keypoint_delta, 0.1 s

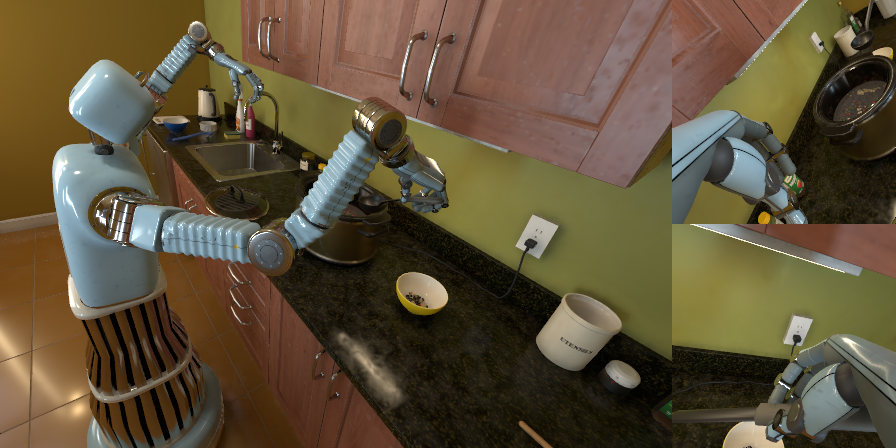R 208 283 612, -14 94 32, 97 6 25, 11, tips 17 74 126, 25 106 127, 6 99 125, -11 96 122, -28 100 106. L -320 232 1223, 0 100 0, -99 0 12, 46, tips 16 -58 127, 25 -120 127, 6 -121 127, -11 -121 123, -27 -124 106. Camera 652, 7 52 85, 99 -13 0

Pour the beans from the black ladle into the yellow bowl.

R489503548503500500480498498t503512495i498485496m500499499r500500500l500500500 L500500500t500500500i500500500m500500500r500500500l500500500
